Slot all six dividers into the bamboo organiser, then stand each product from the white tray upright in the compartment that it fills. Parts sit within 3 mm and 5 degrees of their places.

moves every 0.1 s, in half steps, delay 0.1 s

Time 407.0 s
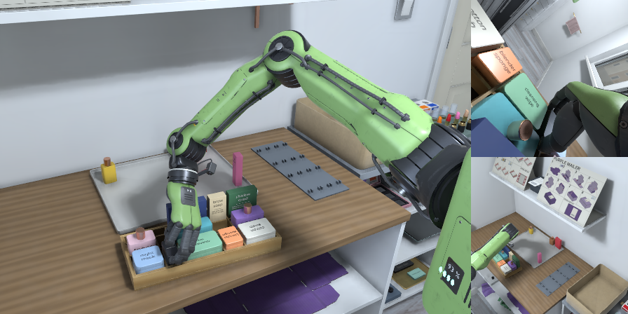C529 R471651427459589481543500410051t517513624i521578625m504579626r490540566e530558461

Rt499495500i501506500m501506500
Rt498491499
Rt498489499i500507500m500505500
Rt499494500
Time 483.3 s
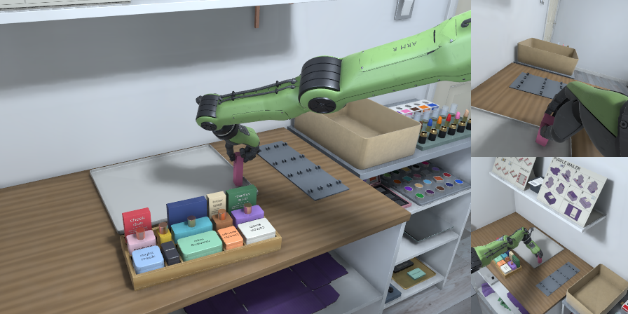C529 R506641512487594532592500538018t516532625i521565626m504564626r490541566e545567450

Ri500497500m500495499
Rt499506498i500497500m500495498
Ri500496500m501494498
Rt499507498
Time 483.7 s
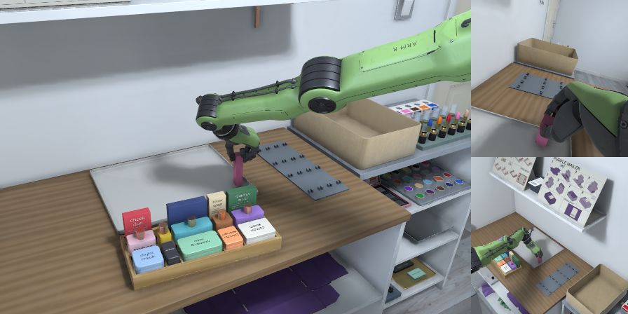C529 R506641512487594532592500538016t516532625i521564626m504563626r490541566e545567450

R500492500e500492500
R500478500e500478500
R500462500e500464500
R502448498e500456502
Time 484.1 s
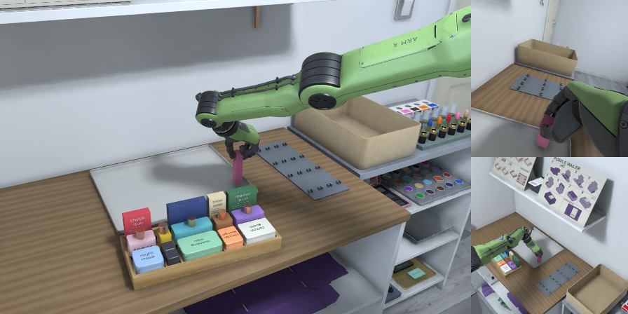C529 R505638512487594532592500538016t515532625i521563627m505562626r490541566e545565451

R502442498e500452502
R502446500e500452502
R502452500e500454500
R502452498e500454500
